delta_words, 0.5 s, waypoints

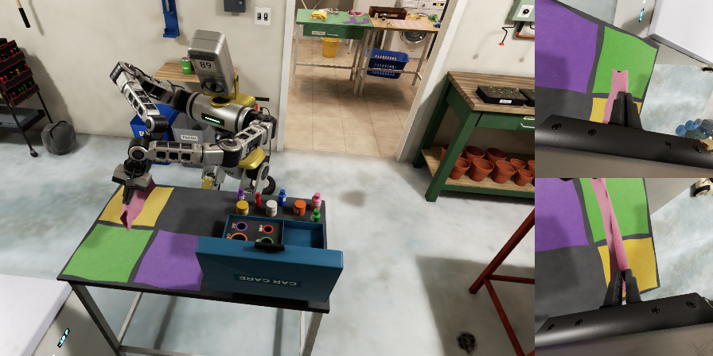R -442 808 963, -35 92 -17, -94 -34 9, 8. L -457 809 807, -35 92 -18, -94 -34 10, 2. Base. Camera 1040, 2 65 76, 100 -4 0

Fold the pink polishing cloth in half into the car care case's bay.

R right 0 close 2 L close 2 B494500481
